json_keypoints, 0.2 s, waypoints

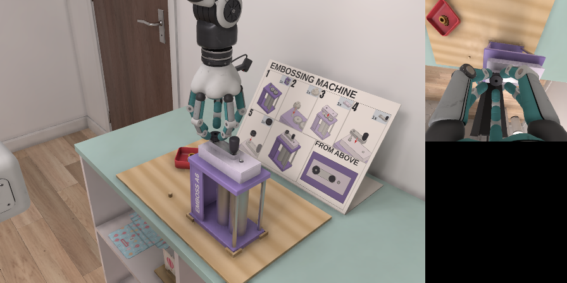R 574 -8 256, 0 0 -100, -76 -65 0, 35, tips 0 -26 146, 24 -8 146, 15 21 146, -16 20 146, -25 -8 146. Base. Camera 74 -512 653, 60 61 -52, 72 -69 1
{"arm": {"points": [574.1, -7.8, 376.5, 595.1, 10.2, 256.5, 553.0, -25.4, 256.5], "thumb": [0.0, -25.6, 146.2], "index": [24.2, -7.7, 146.5], "middle": [14.8, 20.7, 146.2], "ring": [-15.6, 20.5, 146.3], "little": [-24.6, -7.6, 146.3]}, "base": [0.0, 0.0, 0.000]}

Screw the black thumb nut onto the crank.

{"arm": {"points": [574.0, -8.2, 375.8, 584.6, 17.2, 255.8, 562.9, -33.4, 255.8], "thumb": [0.0, -25.0, 145.9], "index": [23.8, -7.9, 146.5], "middle": [14.3, 21.6, 146.2], "ring": [-15.8, 20.4, 146.3], "little": [-24.1, -8.2, 146.3]}}
